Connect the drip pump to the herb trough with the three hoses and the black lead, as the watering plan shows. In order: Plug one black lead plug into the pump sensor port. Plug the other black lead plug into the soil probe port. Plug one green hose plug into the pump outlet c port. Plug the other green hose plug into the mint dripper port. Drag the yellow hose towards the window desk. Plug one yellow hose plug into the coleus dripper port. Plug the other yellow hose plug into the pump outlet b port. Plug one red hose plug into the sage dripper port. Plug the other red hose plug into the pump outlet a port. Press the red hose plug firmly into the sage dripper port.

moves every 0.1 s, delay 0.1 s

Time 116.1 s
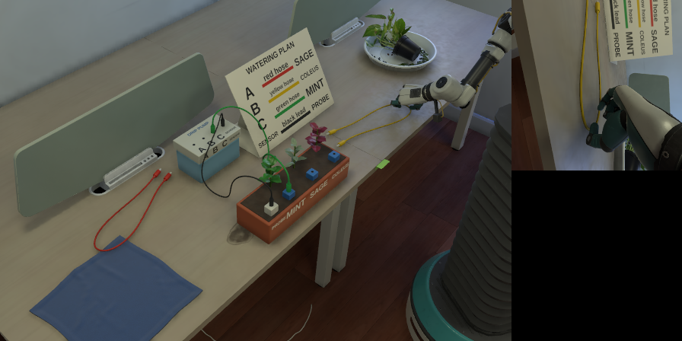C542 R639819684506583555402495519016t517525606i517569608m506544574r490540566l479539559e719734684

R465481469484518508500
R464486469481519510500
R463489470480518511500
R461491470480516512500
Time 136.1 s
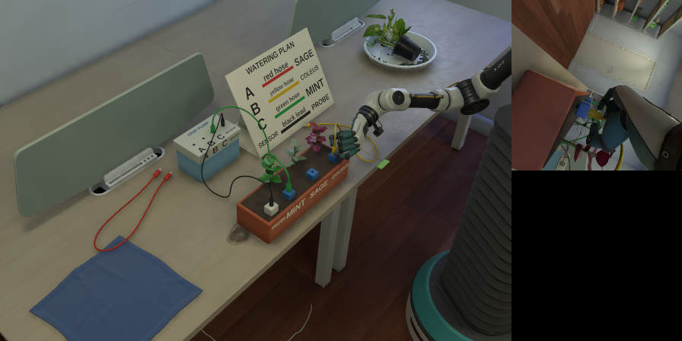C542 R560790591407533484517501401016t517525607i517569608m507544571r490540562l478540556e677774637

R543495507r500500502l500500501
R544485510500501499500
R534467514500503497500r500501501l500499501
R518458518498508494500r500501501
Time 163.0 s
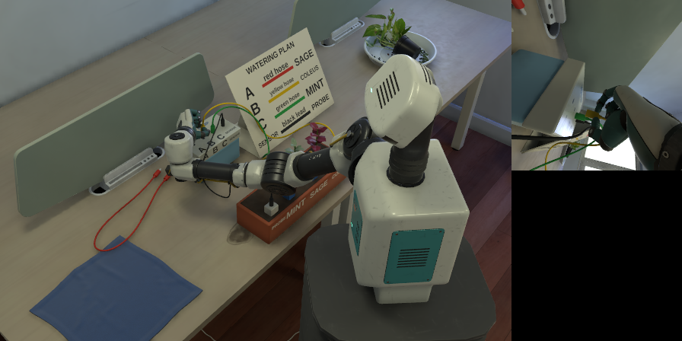C542 R462781609567541562437488576002t518536606i521560608m507545563r490542556l478542551e518757528

hold
R502497499
R502496499
hold
R502497499
hold
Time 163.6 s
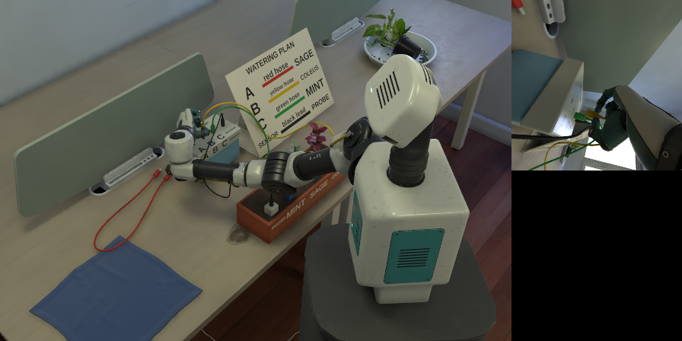C542 R462780609567541562437488576002t518536606i521560608m507545563r490542556l478542551e518757528

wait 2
R500503499500500497500
R499508499500500494500
R499508499500500494500
R500505499
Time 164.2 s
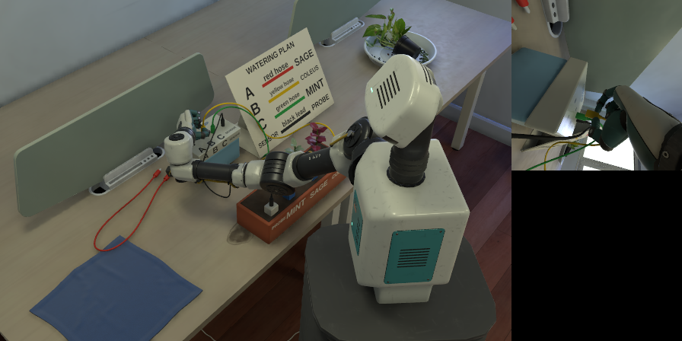C542 R462782609568539562436490576002t518536606i521560608m507545563r490542556l478542551e517756527

R501503499
R502503498
R502502499
hold
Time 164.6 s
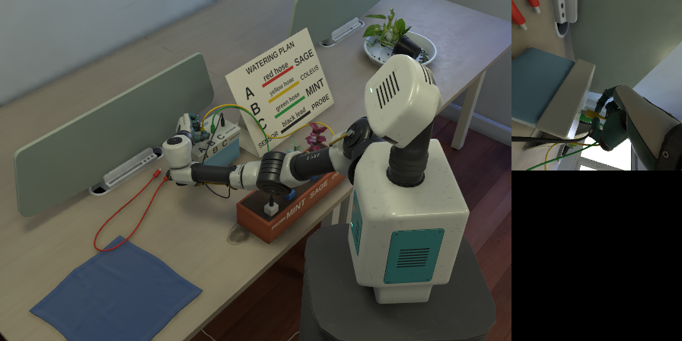C542 R462784609569537562436492576002t518536606i521560608m507545563r490542556l478542551e515756526

hold
R501499498
hold
R502501498t502518489i501481488r500501500
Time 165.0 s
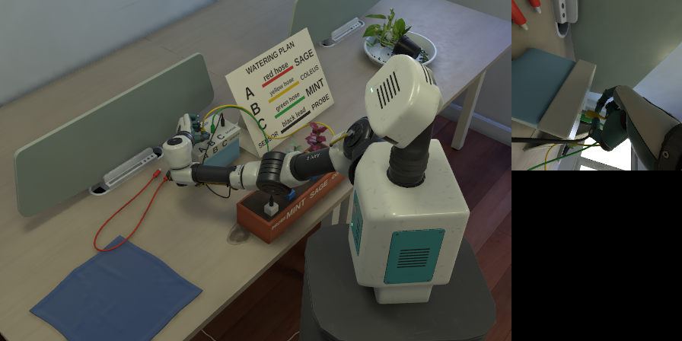C542 R462784609569537562436492576002t518536606i521560608m507545563r490542556l478542551e515756526

R503505497t502521487i502479486
R503508497
R503510497t503521486i503479485r500501499
R503510498
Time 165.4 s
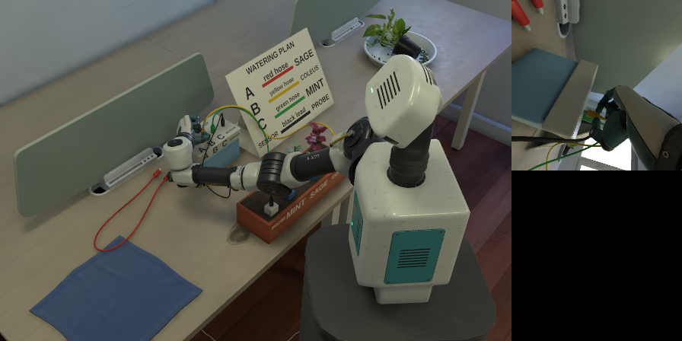C542 R462786609569537562436491576002t517536606i518560608m507545563r490543556l478542551e515756526

R503512497i505479485
R503512497
hold
R503509497
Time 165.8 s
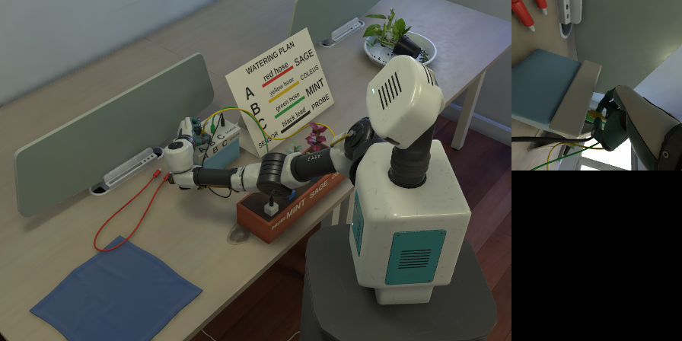C542 R463787608569537562436490576000t514538605i518561608m507545563r490543556l478542551e515756525

hold
hold
R502509497
R500509497
R500509498
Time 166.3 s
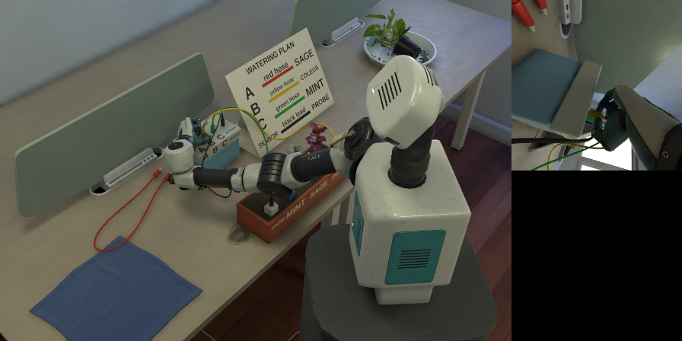C542 R463787608569537562436490576000t514538605i518561608m507545563r490543556l478542551e515756525

R501509499
R502508499
R503504499
R503504498
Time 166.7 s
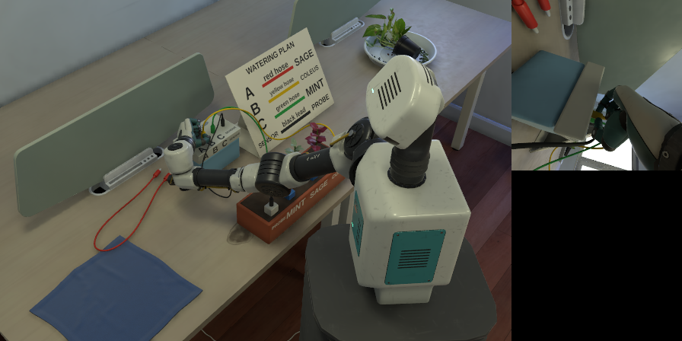C542 R462788609569537562436491576000t513537605i518561608m507545563r490543556l478542551e514755525

R503504497
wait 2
R502500498t507519488i505479486
R501496498t506517490i504481488
R501495499t506515491i504482489
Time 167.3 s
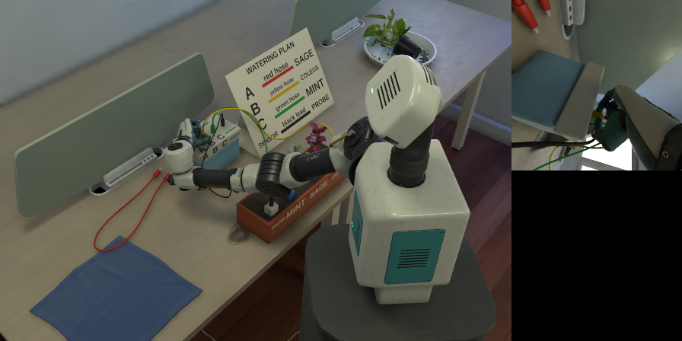C542 R462788609569537562436491576000t513538605i518561608m507545563r490543556l478542551e515756525

Ri503483490
Rt505514492i503484491
hold
Ri501485491
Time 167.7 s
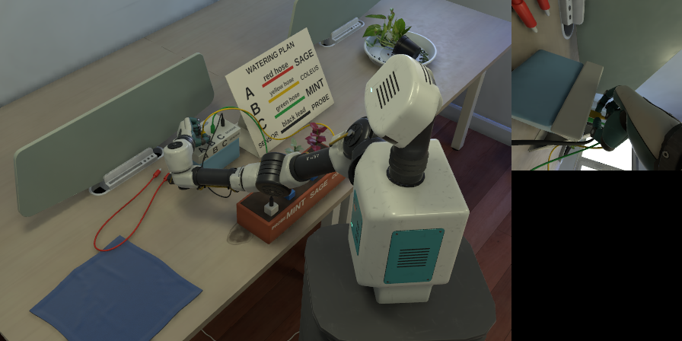C542 R462788609569537562436492576001t516537606i520560608m507545563r490543556l478542551e515756525

Rt503512493i501487492m500500501r500500501
Rt502503498i500494496m500499505r500499502l501499503
Rt501493500i499504499m500498508r500499505l501497505
Rt502490502i499508500m500500506r500498505l500498504
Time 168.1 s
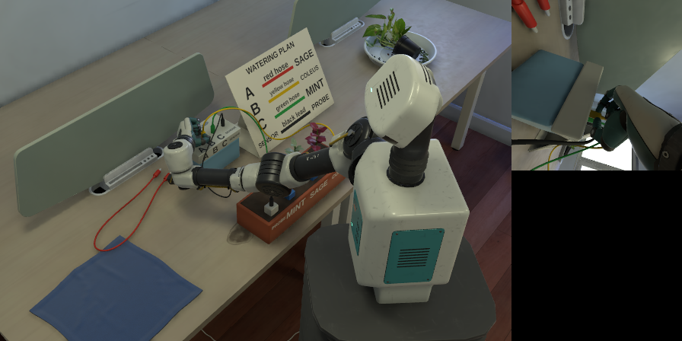C542 R462788609569537562436492576001t515537606i518560608m507545564r490543557l479541552e515756525

Rt501488503i498509500m499500506l500499503
Rt500493501i498505500m499500504r500500502
Rt500498499i500501500r500500502l500500502
Rr500500502
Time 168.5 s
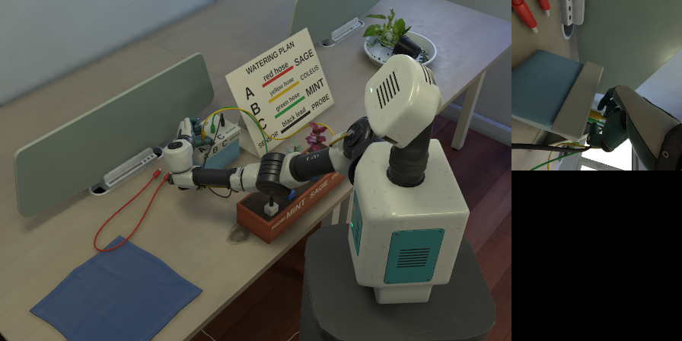C542 R462788609569537562436492576016t517525608i517569608m506544573r490541562l479539556e515756525

R497497495r500500502l500500502
R490496488r500500502
R479495479
R470493472r500499501l501500501
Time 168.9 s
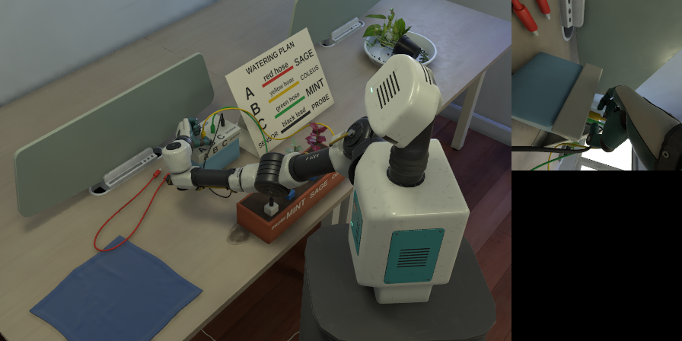C542 R461788607569537562436492576015t517526606i517568608m506543574r490541564l478539559e513755524

R472485469500501500500r500499501
R484471471499503499500
R506467475498506499500
R529476477497511499500
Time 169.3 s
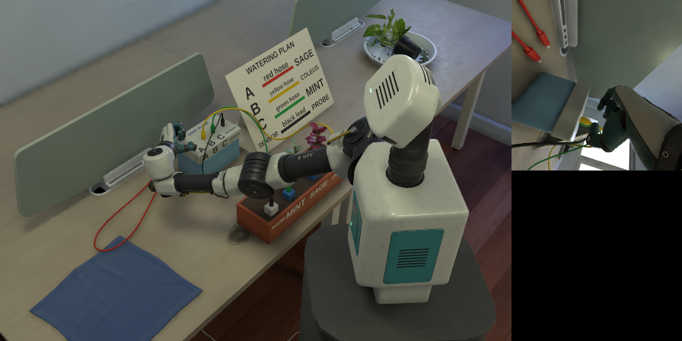C542 R450783596570537561437492577015t517526606i517568608m506543574r490540566l479539560e504750518

R541489479496513498500
R539492481496512497500
R528493486497508498500
R515496492
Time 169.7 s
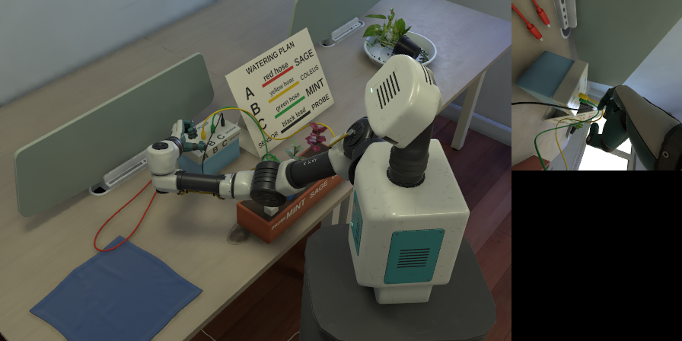C542 R463776588579538548448497586015t517526606i517568608m506543574r490540566l479539560e512758518

hold
hold
R501498499
B501500501
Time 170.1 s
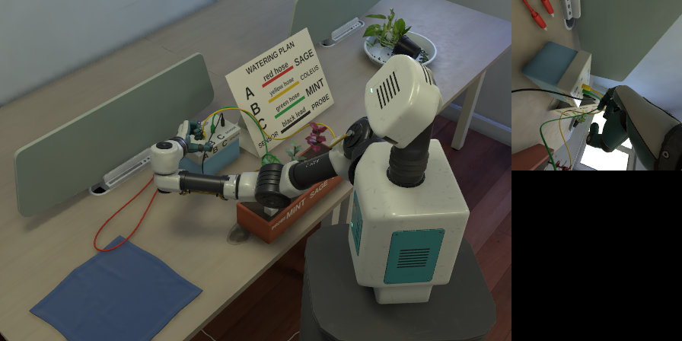C542 R466776586581538545452499587015t517526606i517568608m506543574r490540566l479539560e514759519

B506499508
B516497522
B527495538
B535494550
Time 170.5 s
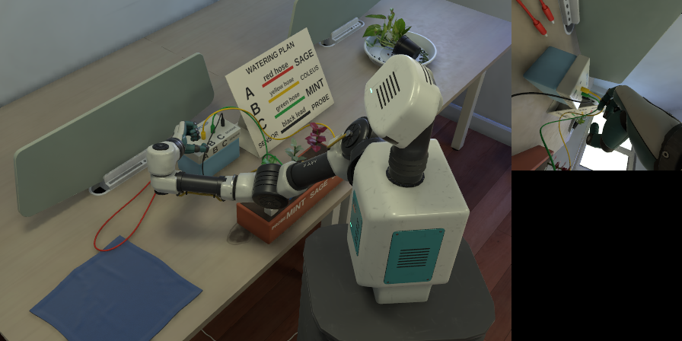C542 R461775583579538547449499586015t517526606i517568608m506543574r490540566l479539560e509759517

B540493558
B542493560
B538493555
B531494544
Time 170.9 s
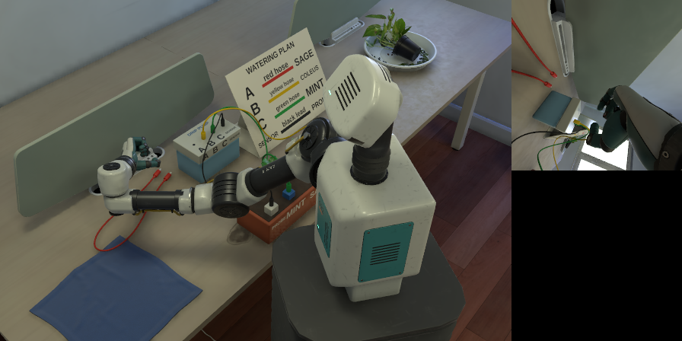C542 R423776566571538559437499577015t517526606i517568608m506543574r490540566l479539560e483759509

B521496530
B509499514
hold
hold
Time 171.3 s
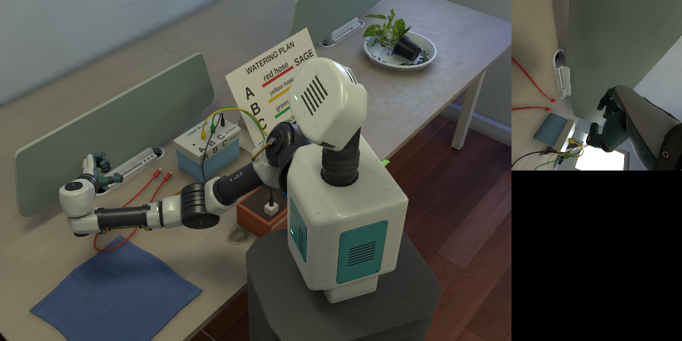C542 R402776553566538565430499571015t517526606i517568608m506543574r490540566l479539560e468760502

hold
hold
hold
hold
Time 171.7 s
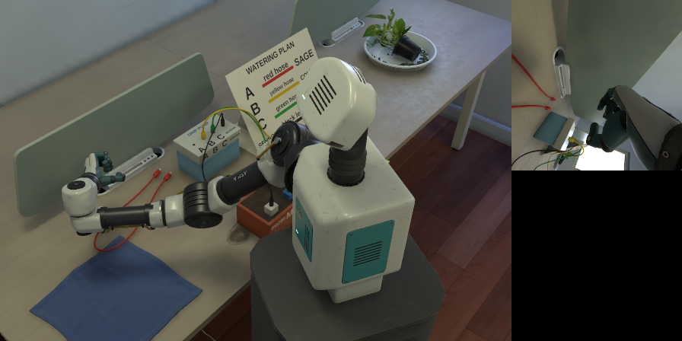C542 R404776554566538565430499571015t517526606i517568608m506543574r490540566l479539560e468759502

R502497499500500500500
R503497500
hold
hold
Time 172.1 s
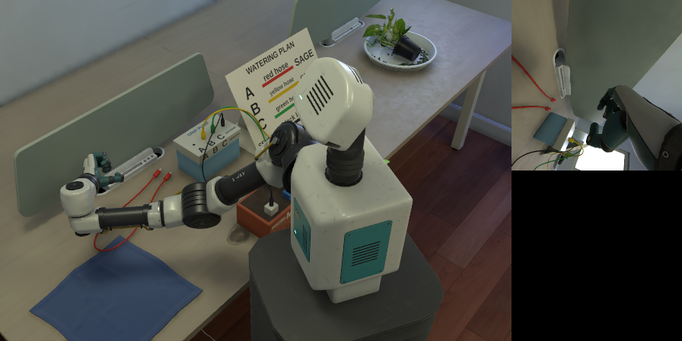C542 R404775553566538565430499571015t517526606i517568608m506543574r490540566l479539560e468759502

R502503506499500502500
R504509514497500503500
R509516525495501506500
R513521531493502509500
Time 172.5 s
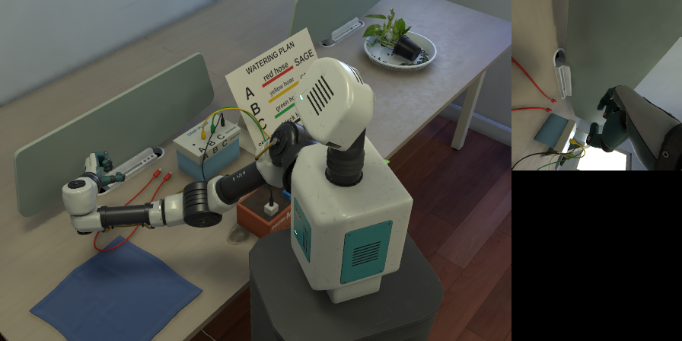C542 R404778556565540565430499571015t517526606i517568608m506543574r490540566l479539560e469759504

R520529533491503510500
R525536531489503509500
R527539532487502508500
R524538535486502508500
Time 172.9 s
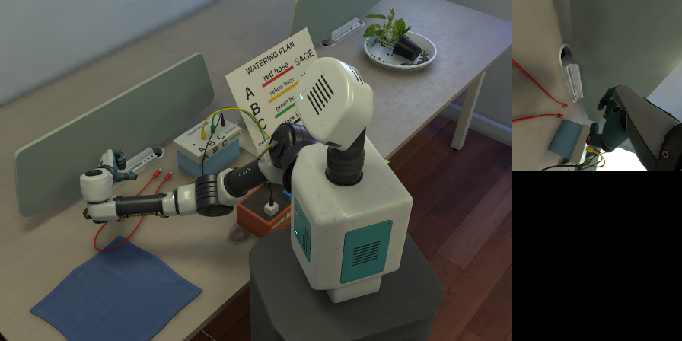C542 R410790568562554557432500574015t517526606i517568608m506543574r490540566l479539560e477762515

R516529544487503511500
R508520550489504514500
R503515548492503514500
R502516538495502511500
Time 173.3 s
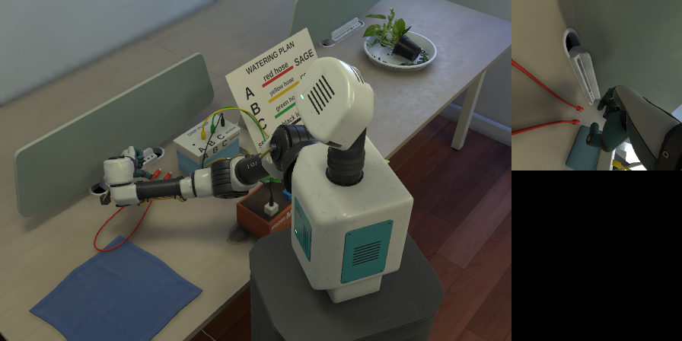C542 R417803584555571544435503576015t517526606i517568608m506543574r490540566l479539560e485760529

R503517522497501507500
R505514511
R504508502
hold
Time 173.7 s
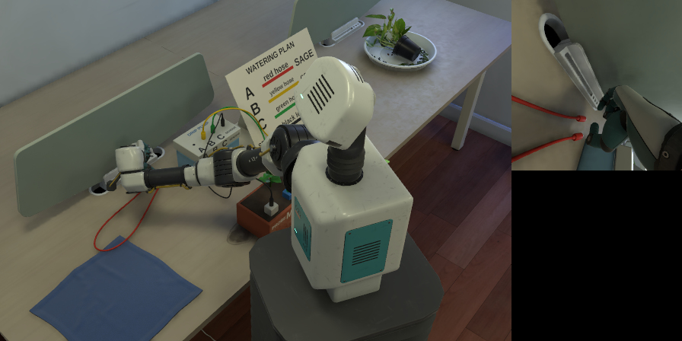C542 R417811595548579538437501577015t517526606i517568608m506543574r490540566l479539560e486757533

hold
R501498499
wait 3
R501498499
hold
hold
R504505502500499501500
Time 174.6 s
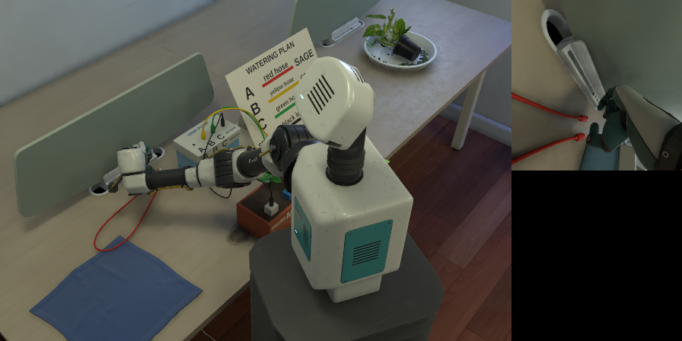C542 R418812595547579539436500577015t517526606i517568608m506543574r490540566l479539560e486757533

R508512505500497501500
R512517507500497501500
R511516506500497501500
R508515504
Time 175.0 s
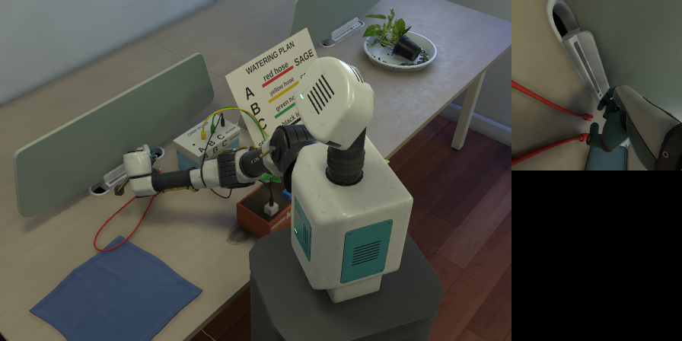C542 R420817598545579540434500575015t517526606i517568608m506543574r490540566l479539560e489758533

R505515502
R502512500
R501508499
R501503499500499500500
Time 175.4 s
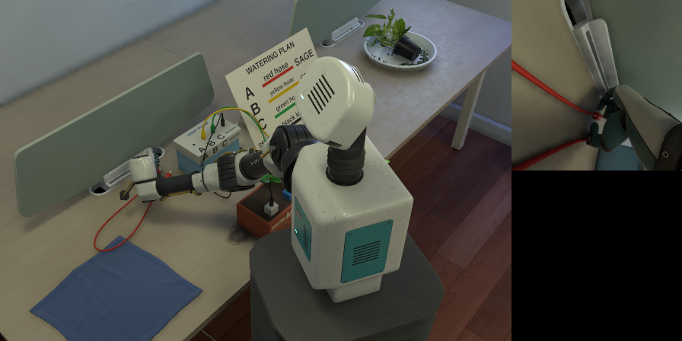C542 R422823599545580541433500574015t517526606i517568608m506543574r490540566l479539560e488759532

R502501499
hold
hold
hold
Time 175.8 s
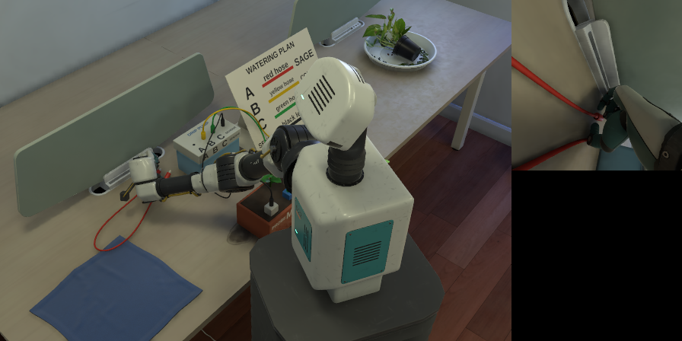C542 R421823599544580541433500574015t516526606i517568608m506543574r490540566l479539560e488760531

Rt502500501
Rt501505500i500495500
hold
Ri500495500
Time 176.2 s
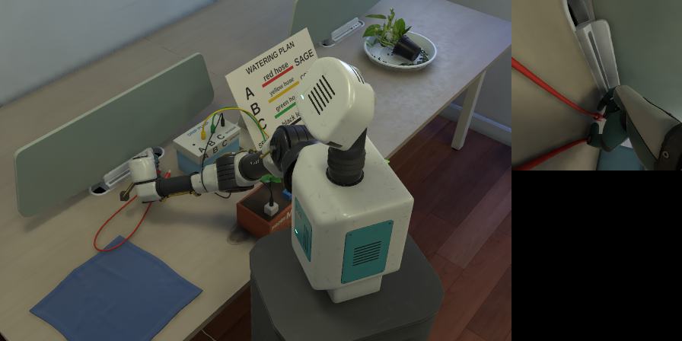C542 R421823599544580541433500574013t516527607i517566608m506543574r490540566l479539560e488760531

Ri500495500
Ri500495500
Rt501498500i501495500
Ri501495500
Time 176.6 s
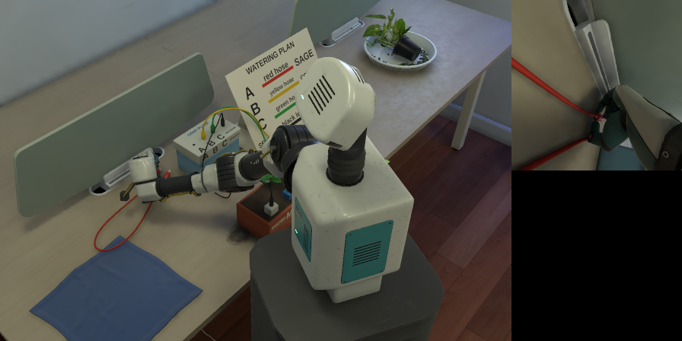C542 R421823599544580541433500574008t516529606i518562608m506543574r490540566l479539560e488760531

Ri501495500
Rt501499500i500495500
Ri500495500
Ri500495500
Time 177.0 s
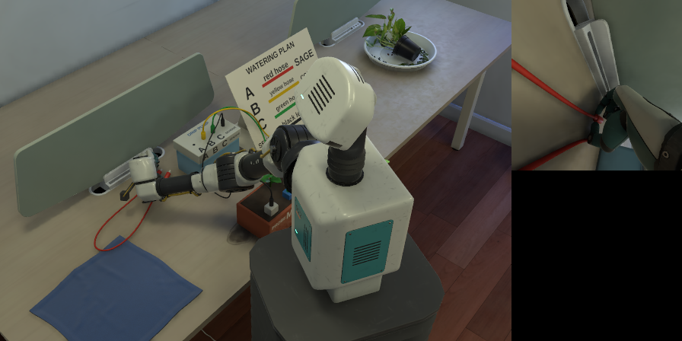C542 R421823599544580541433499574008t516527606i518558608m506543574r490540566l479539560e488759531

Ri501495500
Rt502506499i501496498r500500499l500500499
Rt502511496i502491495m500500497r500500497l500500497
Rt502516494i502487492
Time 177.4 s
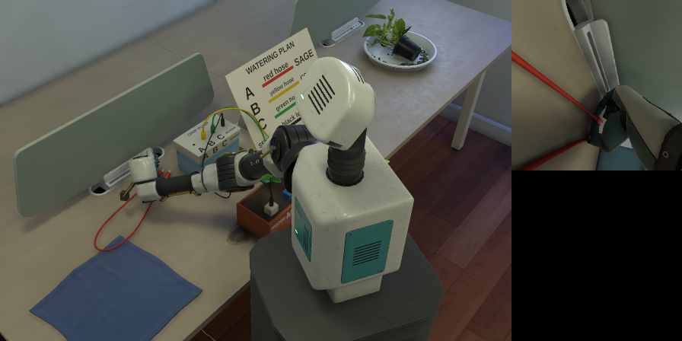C542 R421823599544580541433499574006t517529606i519555608m506543574r490540565l479539559e488759531

Rt502514494m501500497r500500497l501500497
R502497499t501514493i502485491m501500497r500500497l501501498
R502487499m500500497l501501498
R501472498499502500500i502483490m500500497r500500497l500500498
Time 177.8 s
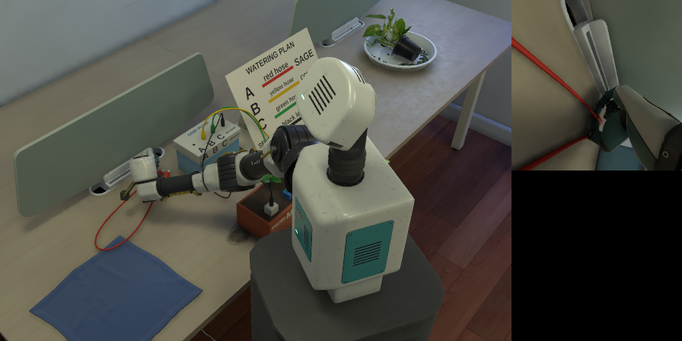C542 R422823599544580541433500574003t518532607i519557609m507543569r490540561l479540555e488759532

R500458495498505502500t501510494i502486492m500500497l500500498
R499455485494511504500t501508495i502488493m500500497r500501497l500500498
R498463471490517506500t501510494i503486492m500500497l500501498
R497468464490522508500t501511494i503485491r500501498
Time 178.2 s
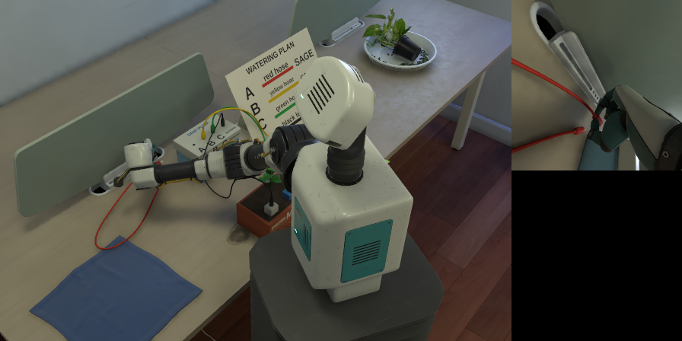C542 R421809595545583532440501580003t518532607i518557610m506543565r490541558l479540553e493756539

R500468467494524510500t501513493i504484490m500501498r499501498l500501499
R504464478502523513500t501514492i504483489l500501499
R508461490510519515500m500501499r499501499
R509460498516514517500r500502499
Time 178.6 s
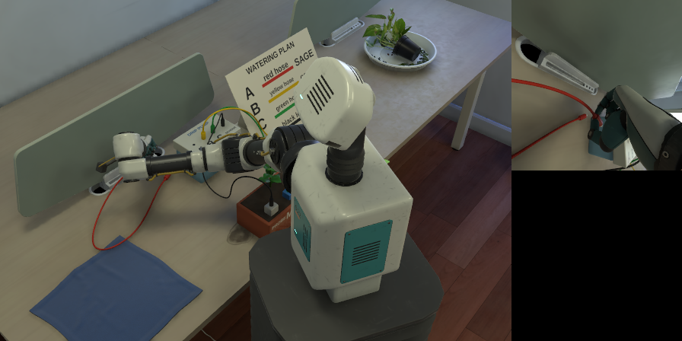C542 R421797584538591517466497594003t518532607i518557610m506544563r490542556l478541551e492752542

R507462500519509518500
R505466496520505520500
R502469491519502521500
R501472485516499522500
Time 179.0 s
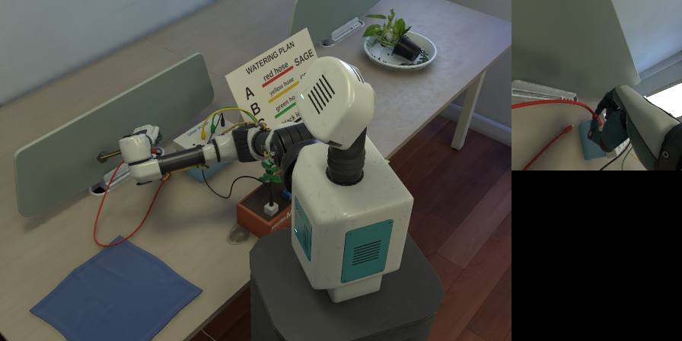C542 R423784584517591537481466592003t518532607i518557610m506545563r490543556l478542551e499748549

R500476480514497524500
R501479476511496525500
R502482473508496526500
R503482471506496527500
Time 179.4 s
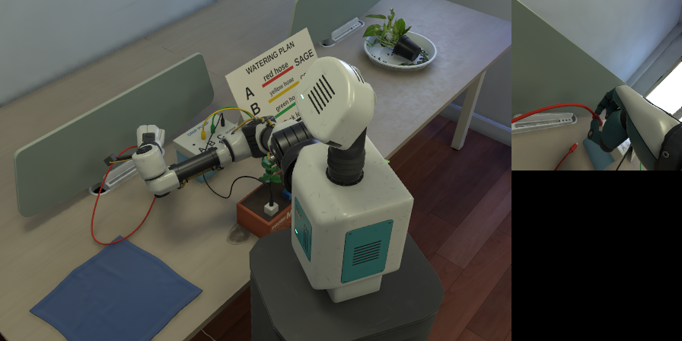C542 R421774577486583553493446584003t518532607i518557610m506545563r490543556l478542551e507746553

R505484470503497528500
R506484470501497528500
R508484470499498529500
R510484471498499528500
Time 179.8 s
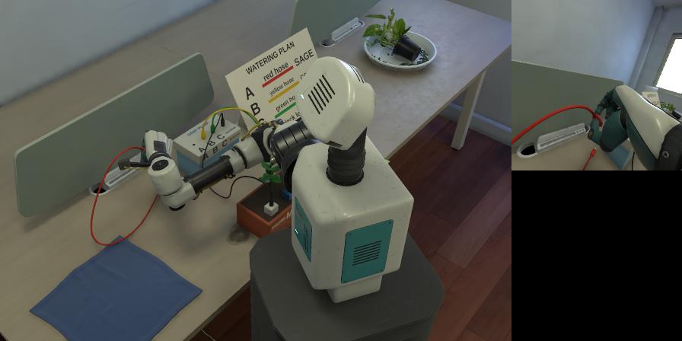C542 R422768565454569555511443581003t518532607i518557610m506545563r490543556l478542551e513749552

R512483473496500528500
R514482475495500528500
R516480477495501528500
R517480480495502526500t500512493i504484490
